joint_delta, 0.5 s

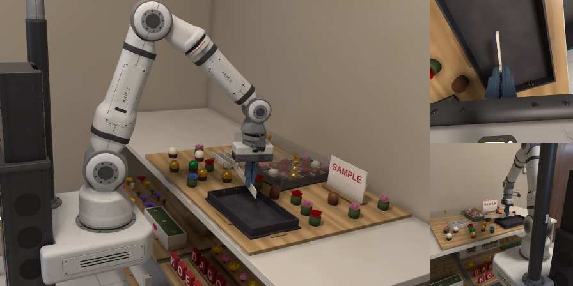R joints 15 11 122 0 46 -90, 456 -108 868, 1 0 -100, -96 27 -1, 2. Torso joints 362. Base. Camera -264 -1177 1404, 46 83 -31, 88 -47 6

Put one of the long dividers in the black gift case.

R621556438498504234498 B500500500
